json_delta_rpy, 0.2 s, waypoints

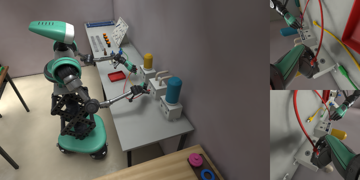R 627 -305 87, 84 -4 -54, 0 100 -9, 6, tips 18 32 106, 19 61 108, 6 46 63, -10 44 55, -22 43 50. L 629 19 93, 85 5 -53, 0 100 8, 5, tips 18 -33 106, 18 -60 108, 6 -45 63, -10 -43 56, -22 -42 51. Base. Camera 161 -1293 1015, 25 72 -64, 94 -33 0

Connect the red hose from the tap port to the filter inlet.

{"right": {"position": {"x": 1.7, "y": -0.7, "z": -7.0}, "rotation": {"roll": 0.1, "pitch": 2.6, "yaw": 0.0}, "grip": 0.00, "thumb": {"thumb_x": 0.3, "thumb_y": 8.0, "thumb_z": -4.7}, "index": {"index_x": 1.4, "index_y": -9.3, "index_z": -5.0}, "middle": {"middle_x": 0.0, "middle_y": -0.3, "middle_z": -0.7}, "ring": {"ring_x": -0.2, "ring_y": -0.1, "ring_z": 0.0}, "little": {"little_x": 0.4, "little_y": 0.0, "little_z": 0.0}}, "left": {"position": {"x": 1.8, "y": -1.9, "z": -9.1}, "rotation": {"roll": 0.2, "pitch": 2.9, "yaw": -0.5}, "grip": 0.00, "thumb": {"thumb_x": 0.3, "thumb_y": -17.7, "thumb_z": -11.0}, "index": {"index_x": 4.4, "index_y": 19.5, "index_z": -13.2}, "middle": {"middle_x": 0.0, "middle_y": 0.5, "middle_z": 0.3}, "ring": {"ring_x": 0.3, "ring_y": 0.4, "ring_z": 0.1}, "little": {"little_x": 0.5, "little_y": 0.4, "little_z": 0.6}}}
